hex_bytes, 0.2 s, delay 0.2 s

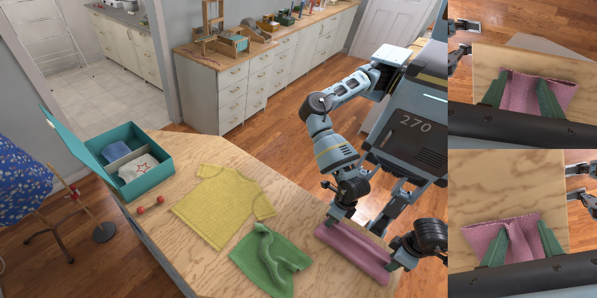R 422 797 422, 0 100 0, 71 0 71, 46. L 573 797 267, 0 100 0, -72 0 -70, 46. Base. Camera 818, 0 70 71, 100 0 0

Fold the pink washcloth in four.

8008037438008008009538017FE73C800800800948800800800
